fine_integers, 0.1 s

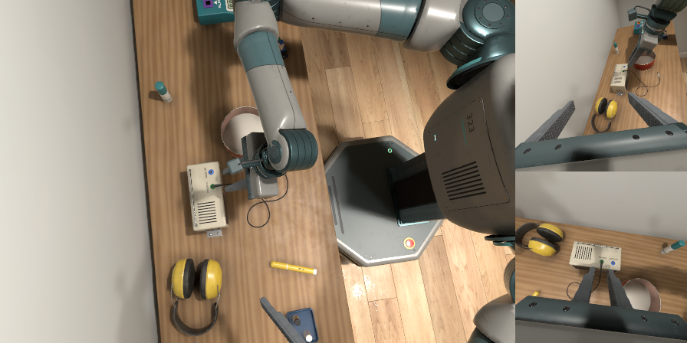R 589 -48 967, 48 -1 -87, -1 -100 0, 30. L 608 243 1134, 44 -60 -67, -89 -37 -26, 128. Camera 546 96 1806, -3 -18 -98, -99 14 0
58895,-4814,96695,30361,-208,7841,2952,60789,24262,113394,21390,-16013,11437,12800

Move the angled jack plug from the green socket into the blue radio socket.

59682,-4916,96105,30361,-208,7839,2952,60809,24258,113377,21396,-16025,11444,12800
